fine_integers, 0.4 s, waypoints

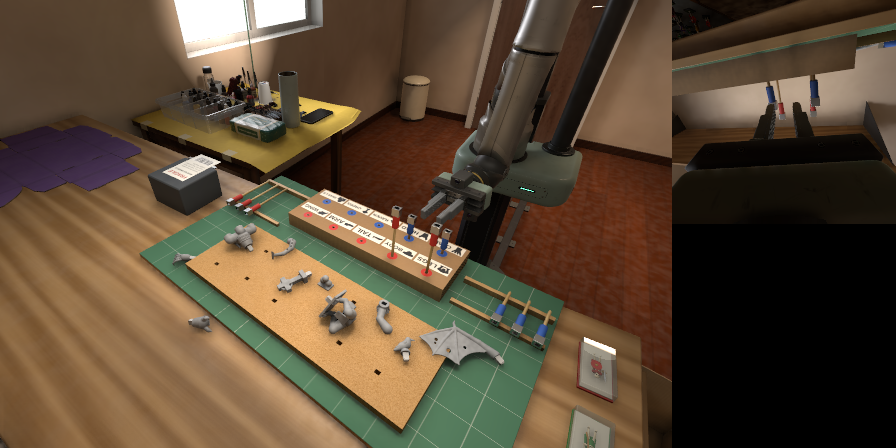R 557 -11 86, 97 -20 -9, 21 97 8, 25. Base. Camera 1122 138 491, -66 -44 -61, -56 83 0
55724,-1089,8645,2359,16467,-968,2468,0,0,0

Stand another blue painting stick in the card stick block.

56609,3850,11281,2955,20423,1272,2468,-16,1,-3
